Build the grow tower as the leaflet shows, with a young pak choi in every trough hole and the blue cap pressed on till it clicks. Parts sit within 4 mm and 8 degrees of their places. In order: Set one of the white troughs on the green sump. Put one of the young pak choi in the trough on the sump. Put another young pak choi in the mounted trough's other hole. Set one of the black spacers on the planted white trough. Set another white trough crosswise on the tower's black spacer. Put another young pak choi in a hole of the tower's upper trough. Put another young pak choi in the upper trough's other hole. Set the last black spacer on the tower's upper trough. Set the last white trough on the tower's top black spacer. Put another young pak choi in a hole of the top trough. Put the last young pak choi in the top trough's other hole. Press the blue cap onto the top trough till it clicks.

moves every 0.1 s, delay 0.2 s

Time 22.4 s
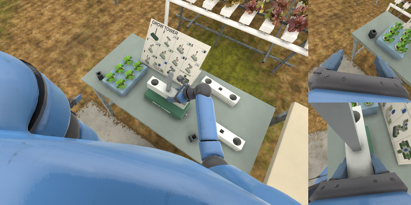C564 R525695356451580535558500581062e554648255 L383690353504563577600496498094e450653268

R500515499
R500510500
R500505500
hold
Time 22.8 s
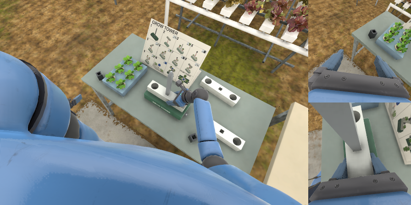C564 R525704355451580535558500581062e554648255 L383690353504563577600496498094e450653268

hold
R500501499500500500518
hold
hold
hold
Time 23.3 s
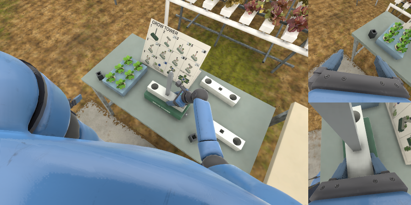C564 R525705356451580535558500581062e554648256 L383690353504563577600496498094e450653268

hold
hold
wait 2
R503492499 L506500503499503500500
R505483497 L512501506498507500500
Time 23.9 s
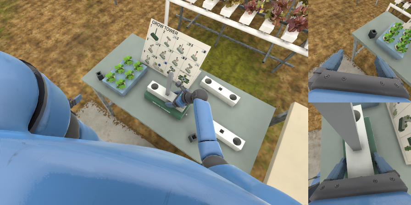C564 R525705355451580535558500581080e554648256 L383690353504563577600496498094e450653268

R507477495 L519501510496512501500
R511473493500501500500 L525502513495515501500
R518471488500505500500 L528502515494517501500
R525472482500510500500 L529502514494518502497
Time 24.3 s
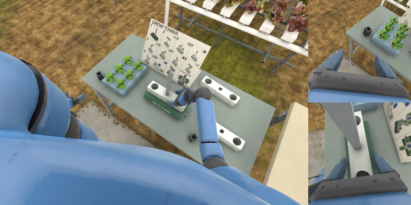C564 R528697354451580535558500581080e555649254 L390691356513567573599496485094e449653269

R530477474499514499500 L529502514495518502500
R531482467499516499500 L529502514495518502500
R530486463499516499500 L529501515495517503500
R529490461498516499500 L528502514495517504496
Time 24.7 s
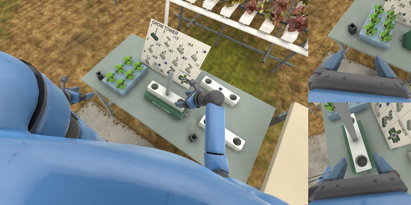C564 R539686344459581542571500570080e556651243 L402692363530573561591497460094e445652273

R528492459498515499500 L528502514495518504500
R526493458498515499500 L527502514495518504497
R526493457498515499500 L527502515496518504500
R526493457498515499500 L527502514496518504497
